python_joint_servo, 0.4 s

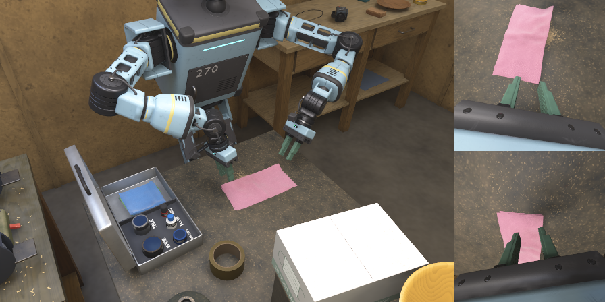R joints 121 44 -116 113 82 -59 151, 476 -180 81, 14 14 -98, -97 -16 -16, 34. L joints 103 43 -102 108 -95 37 -30, 477 68 61, 14 -60 -79, -99 0 -17, 34. Torso joints 437. Base. Camera 1237 -621 930, -66 38 -65, 50 86 0
right.servo_j([2.117, 0.768, -2.020, 1.972, 1.436, -1.030, 2.629])
right.gripper.move(0.034)
left.servo_j([1.790, 0.744, -1.788, 1.888, -1.656, 0.638, -0.532])
left.gripper.move(0.034)
torso.move(0.437)
base.move(0.000, 0.000, 0.000)

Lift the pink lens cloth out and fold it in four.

right.servo_j([2.158, 0.708, -2.013, 1.924, 1.530, -1.058, 2.384])
left.servo_j([1.805, 0.803, -1.770, 1.897, -1.505, 0.620, -0.657])
torso.move(0.435)
